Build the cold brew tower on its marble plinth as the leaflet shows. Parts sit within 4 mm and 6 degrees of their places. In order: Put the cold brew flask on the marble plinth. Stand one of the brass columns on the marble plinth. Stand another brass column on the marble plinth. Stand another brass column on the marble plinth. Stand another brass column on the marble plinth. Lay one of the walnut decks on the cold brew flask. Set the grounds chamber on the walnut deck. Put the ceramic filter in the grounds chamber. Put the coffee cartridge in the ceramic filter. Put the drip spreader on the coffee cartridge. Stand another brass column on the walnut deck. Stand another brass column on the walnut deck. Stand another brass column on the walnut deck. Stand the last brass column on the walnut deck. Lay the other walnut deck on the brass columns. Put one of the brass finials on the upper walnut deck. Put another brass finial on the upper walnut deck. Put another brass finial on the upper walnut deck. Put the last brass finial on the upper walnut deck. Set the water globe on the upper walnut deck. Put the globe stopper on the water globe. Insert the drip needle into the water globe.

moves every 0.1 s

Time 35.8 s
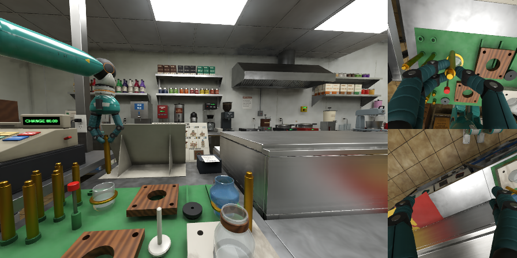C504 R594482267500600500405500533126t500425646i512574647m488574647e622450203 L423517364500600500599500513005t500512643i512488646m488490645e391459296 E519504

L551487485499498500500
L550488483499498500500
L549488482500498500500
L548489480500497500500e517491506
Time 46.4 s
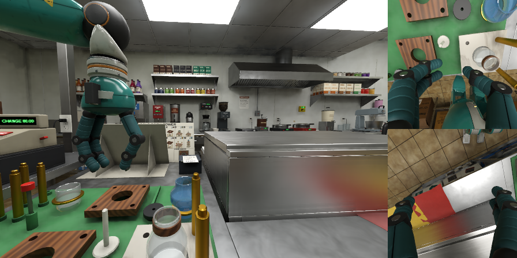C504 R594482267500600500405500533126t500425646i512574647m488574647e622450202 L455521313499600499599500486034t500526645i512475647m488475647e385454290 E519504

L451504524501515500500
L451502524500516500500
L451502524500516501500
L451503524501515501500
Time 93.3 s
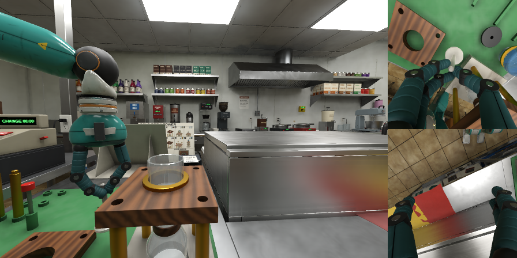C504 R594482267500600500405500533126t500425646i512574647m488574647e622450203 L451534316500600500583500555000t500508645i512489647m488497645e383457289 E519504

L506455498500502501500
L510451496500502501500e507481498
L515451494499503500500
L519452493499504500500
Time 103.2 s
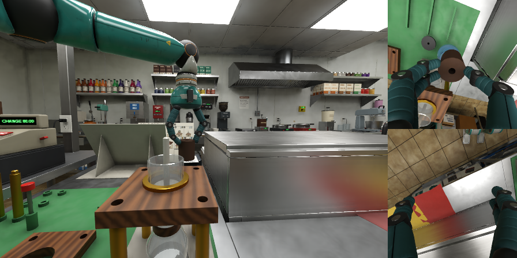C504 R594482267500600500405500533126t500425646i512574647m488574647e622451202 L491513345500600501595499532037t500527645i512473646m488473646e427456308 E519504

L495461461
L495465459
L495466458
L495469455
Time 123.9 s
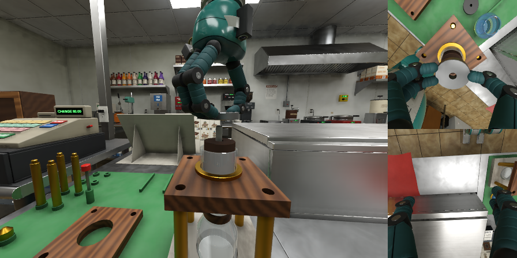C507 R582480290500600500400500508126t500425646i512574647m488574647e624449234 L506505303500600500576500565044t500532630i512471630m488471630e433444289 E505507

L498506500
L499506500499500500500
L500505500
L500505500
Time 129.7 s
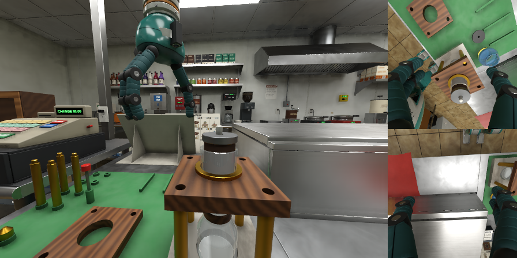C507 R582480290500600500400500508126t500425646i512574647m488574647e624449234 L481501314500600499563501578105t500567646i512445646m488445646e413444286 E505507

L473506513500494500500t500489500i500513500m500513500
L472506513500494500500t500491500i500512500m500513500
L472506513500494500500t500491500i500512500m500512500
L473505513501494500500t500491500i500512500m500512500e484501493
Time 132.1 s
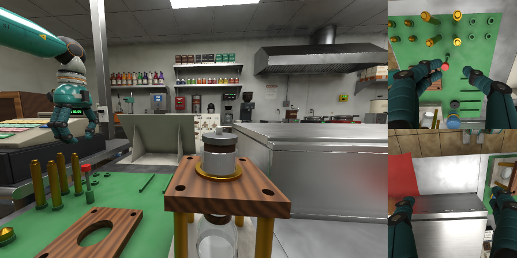C507 R582481290500600500400500508126t500425646i512574647m488574647e624449234 L410521347500600500514500599034t500526646i512475647m488475647e387459276 E505507

L479510510500495500500
L484511508501496500500
L489509505
L495507503500499501500
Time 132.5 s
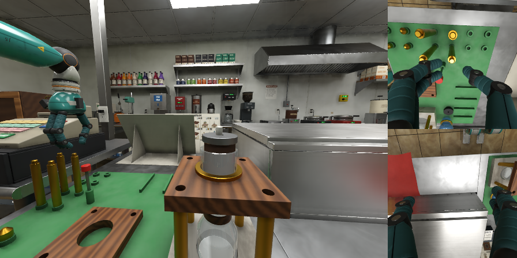C507 R582481290500600500400500508126t500425646i512574647m488574647e624449234 L402525350500600500509500600034t500526646i512475647m488475647e387462277 E505507

L498505501
hold
hold
hold
L500505501
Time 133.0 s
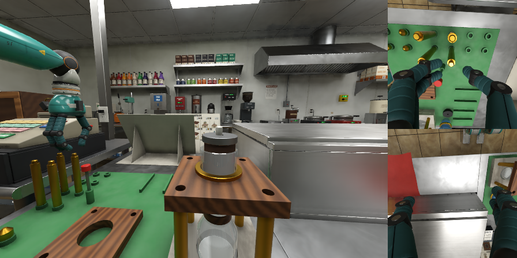C507 R582481290500600500400500508126t500425646i512574647m488574647e624449234 L402527351500600500508500600034t500526646i512475647m488475647e388462278 E505507

L501511502
L501518501
L500523501t500496500i500504500m500504500
L500520500t500488500i500512500m500512500
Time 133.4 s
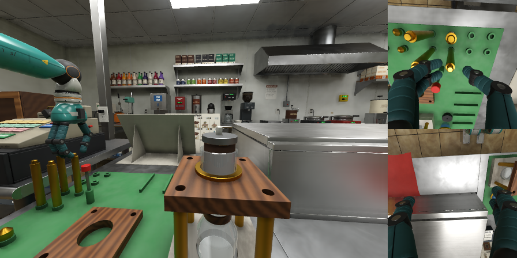C507 R582481290500600500400500508126t500425646i512574647m488574647e624449234 L402534351500600500508500600033t500526646i512476647m488475647e388466279 E505507

L500514500t500488500i500512500m500512500
L500506500t500496499i500504499m500503499
Lt500487495i500510496m500510496
Lt500496499i500503499m500503499
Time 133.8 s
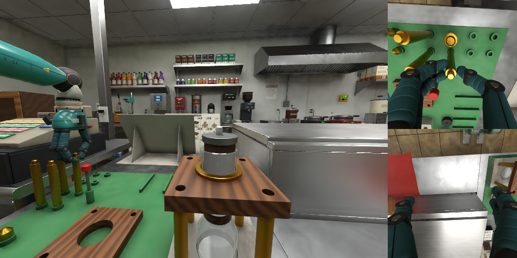C507 R582481290500600500400500508126t500425646i512574647m488574647e624449234 L402537351500600500508500600012t500515644i512486646m488485646e388467279 E505507

Lt500490497i500508498m500509498
L500500500t500482492i500514495m500516495
Lt500476487i500519492m500521491
Li500518492
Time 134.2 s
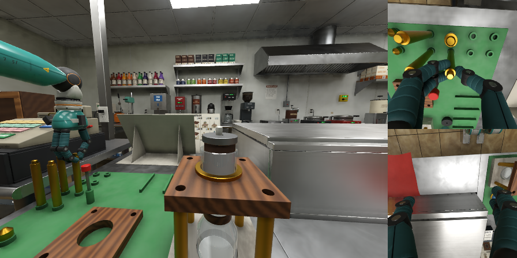C507 R582481290500600500400500508126t500425646i512574647m488574647e624449234 L402538351500600500508500600006t500512644i512489645m488488646e388467279 E505507

Lt500476487i500518492
hold
Lt500477487
Lm500520491
hold
L500497500
L500491500
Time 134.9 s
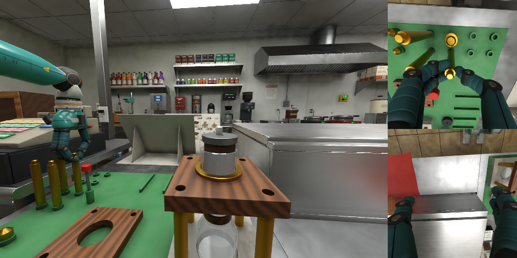C507 R582481290500600500400500508126t500425646i512574647m488574647e624449234 L402537351499600500508500600006t500511644i512489645m488488646e388467279 E505507

L500479501
L500466500
L504457499
L509455497500501500500
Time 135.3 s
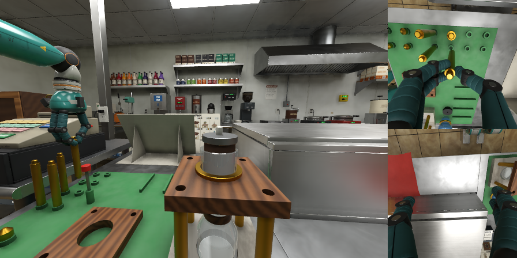C507 R582480290500600500400500508126t500425646i512574647m488574647e624449234 L403521351500600500508500600005t500511644i512489645m488488646e388462278 E505507

L518458494500502500500e504478497
L528462491500504500500
L536465489500505500500
L541469487499505500500
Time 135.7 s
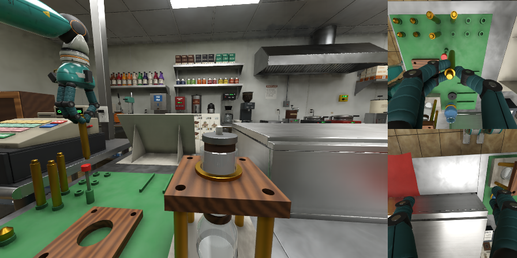C507 R582480290500600500400500508126t500425646i512574647m488574647e624449234 L416505347500600501514499599005t500511644i512489645m488488646e390453277 E505507

L544475486499505500500
L546479485499506500500
L547481485500506499500
L548484485500506499500
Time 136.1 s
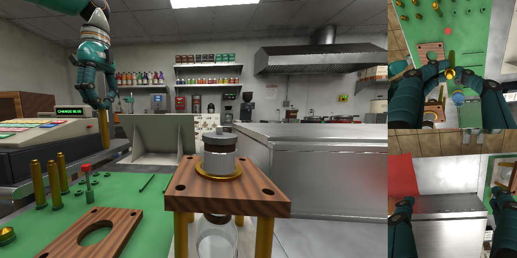C507 R582480290500600500400500508126t500425646i512574647m488574647e624449234 L437496341500600501523499597005t500511644i512489645m488488646e395448278 E505507

L547487485499506500500e519488506
L549488485499506500500
L549490485500506500500
L549492484500507500500
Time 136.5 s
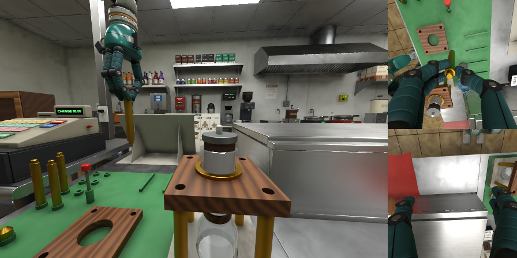C507 R582480290500600500400500508126t500425646i512574647m488574647e624449234 L458491334500600500532500595005t500511644i512489645m488488646e404443282 E505507

L549493484500507499500
L549494485500506499500
L549496485500506500500
L550497485500506500500
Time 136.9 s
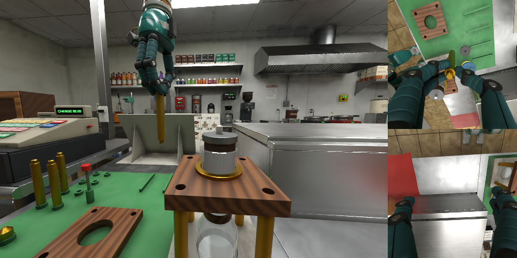C507 R582480290500600500400500508126t500425646i512574647m488574647e624449234 L480489327500600500541500591005t500511644i512489645m488488646e417441285 E505507

L550497484500506500500
L550498484500506500500m500521490
L550499484500507499500e539496502
L550500485500507499500e540497500
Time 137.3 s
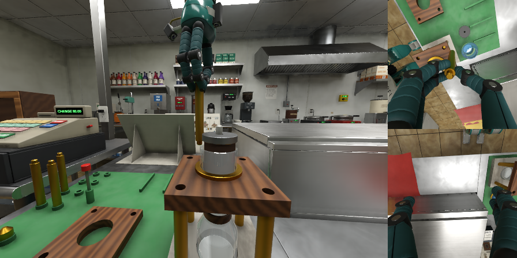C507 R582480290500600500400500508126t500425646i512574647m488574647e624449234 L502488321500600500550500587005t500511644i512489645m488488646e434439287 E505507

L547501485500506500500e540499499
L544503486500505500500e538501497
L535504489500504499500
L522505493500503499500
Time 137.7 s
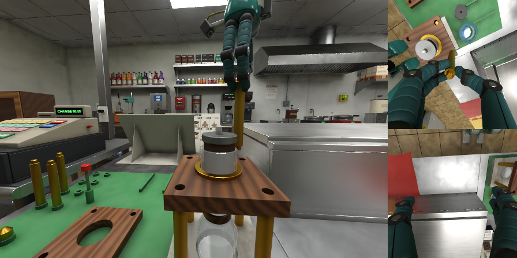C507 R582480290500600500400500508126t500425646i512574647m488574647e624449234 L519489315500600500556500583005t500511644i512489645m488488646e450439286 E505507

L510507497
hold
hold
hold
hold
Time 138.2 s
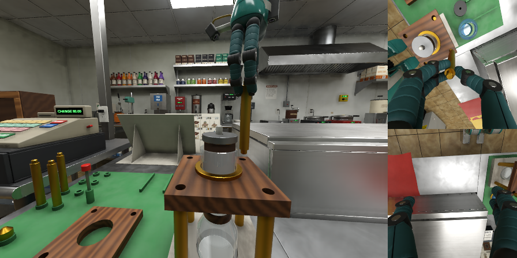C507 R582480290500600500400500508126t500425646i512574647m488574647e624449234 L521491315500600500556500583005t500511644i512489645m488488646e452440286 E505507

L500501499
L499503499
L497504499
L498505499
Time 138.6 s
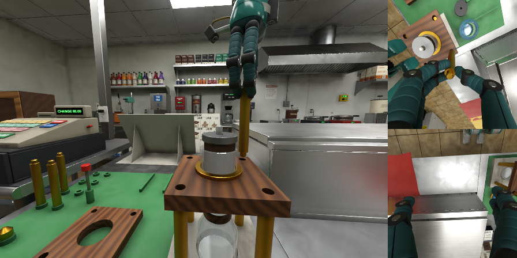C507 R582480290500600500400500508126t500425646i512574647m488574647e624449234 L520492314500600500557500583005t500511644i512489645m488488646e451441286 E505507

L499505499
L500506499
L500505500
L499505500
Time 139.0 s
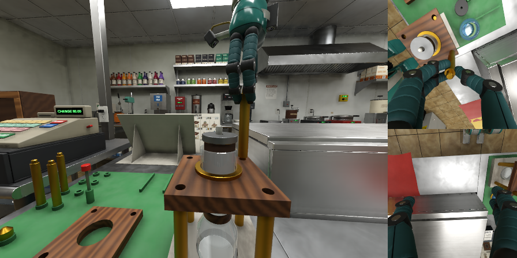C507 R582480290500600500400500508126t500425646i512574647m488574647e624449234 L520495314500600500556500583005t500511644i512489645m488488646e451442287 E505507

L499506500
L500504500
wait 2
L500501500
hold
L500502500t500488495i500509496m500511495
Lt500501500i500501500m500501500
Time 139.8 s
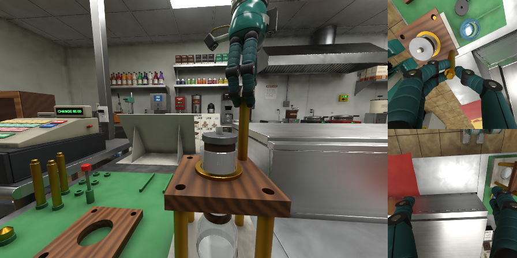C507 R582480290500600500400500508126t500425646i512574647m488574647e624449234 L520496314501600500556500583006t500511644i512489646m488488646e451442287 E505507

Lt500501500i500499500m500499500
Lt500502500i500497500m500497500
Lt500502500i500496500m500496500
Lt500508500i500491500m500492500
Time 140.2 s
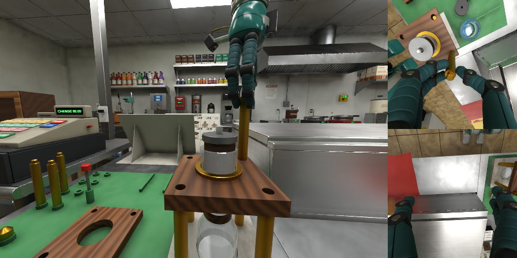C507 R582480290500600500400500508126t500425646i512574647m488574647e624449234 L520496314500600500556500583013t500515645i512486646m488484646e451442287 E505507

Lt500510500i500490500m500491500
Lt500508501i500493501m500494501
hold
hold
L500496500
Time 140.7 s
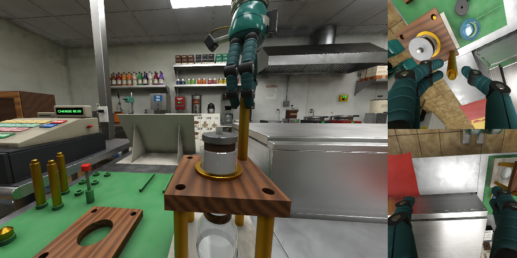C507 R582480290500600500400500508126t500425646i512574647m488574647e624449234 L520496314500600500556500583030t500524646i512477647m488477647e450442287 E505507

L500490500
L500480500t500502500i500498500m500498500
L500471499
L495470501500501500500
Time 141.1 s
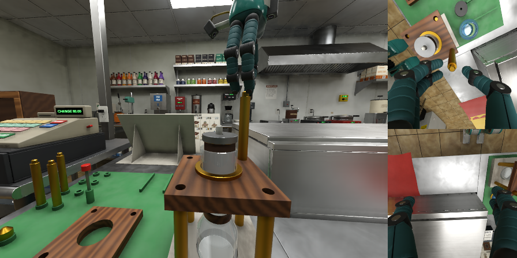C507 R582480290500600500400500508126t500425646i512574647m488574647e624449234 L520488314501600500556500583033t500526646i512476647m488476647e452439286 E505507

L487477504500503500500
L475488508500505500500
L462498511500507500500
L454506513500508500500
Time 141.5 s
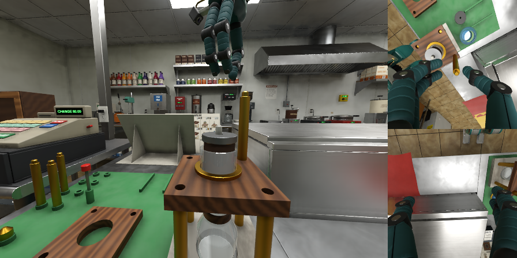C507 R582480290500600500400500508126t500425646i512574647m488574647e624449234 L510482317501600500562500578034t500526646i512475647m488475647e443437286 E505507

L451511514500508500500
L451513515500508501500
L452514514500508501500
L452514514500508501500
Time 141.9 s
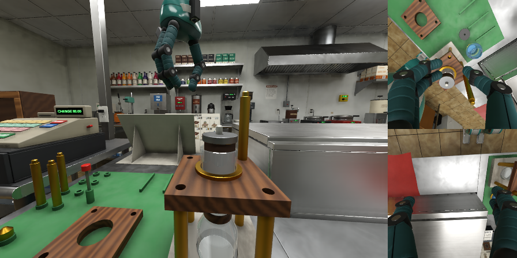C507 R582480290500600500400500508126t500425646i512574647m488574647e624449234 L488487323500600500571500570034t500526646i512475647m488475647e424441287 E505507

L452515514500509500500
L452515514500509500500e465509494
L453515514500508500500e468508492
L453516514500508500500
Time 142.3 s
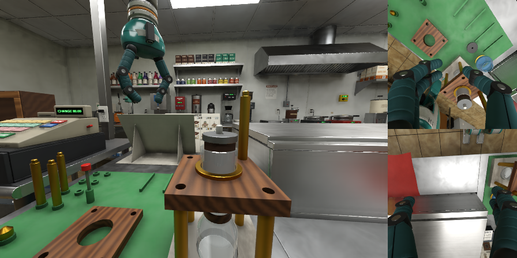C507 R582480290500600500400500508126t500425646i512574647m488574647e624449234 L467494329500600500580500560034t500526646i512475647m488475647e408445284 E505507

L452516514500508500500
L452517514500508501500
L453516515500508501500
L453516515500508500500
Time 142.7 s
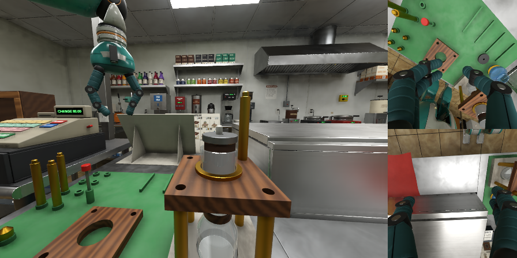C507 R582480290500600500400500508126t500425646i512574647m488574647e624449234 L446501335500600500587500550034t500526646i512475647m488475647e396451280 E505507

L453517514500508500500
L453517514501509500500
L453517514501509500500
L453518514500508501500
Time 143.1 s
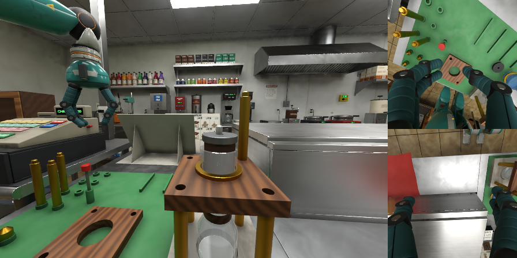C507 R582480290500600500400500508126t500425646i512574647m488574647e624449234 L425509341501600500593499538034t500526646i512475647m488475647e388456277 E505507

L454518514500508501500e491507495
L454519514501508500500e493506497
L454520513501508500500e494511498
L456520513501508500500e497513501
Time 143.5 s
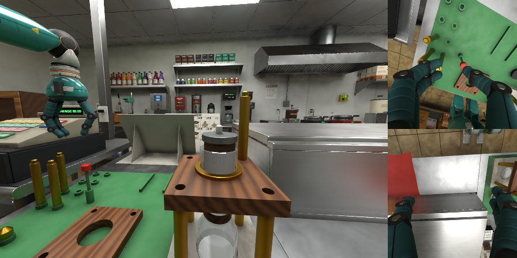C507 R582480290500600500400500508126t500425646i512574647m488574647e624449234 L405517347501600500596499526034t500526646i512475647m488475647e385460275 E505507

L460523512500507501500
L469521509500505501500
L482515506501503500500
L492509503
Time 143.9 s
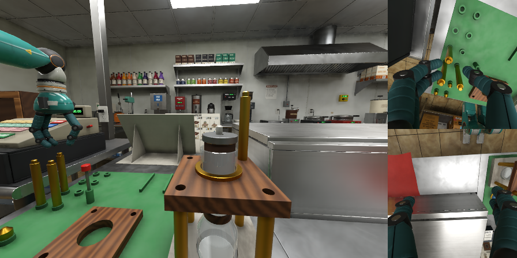C507 R582480290500600500400500508126t500425646i512574647m488574647e624449234 L391526351501600500598499519034t500526646i512475647m488475647e385466277 E505507

L498504500500501501500
L500501500
L501500500500500500500
hold
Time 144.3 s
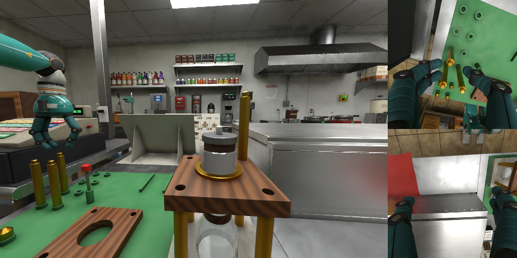C507 R582480290500600500400500508126t500425646i512574647m488574647e624449234 L390527351500600500598500518034t500526646i512475647m488475647e385466277 E505507

L500502500
L500507500
L500514501
L500521501
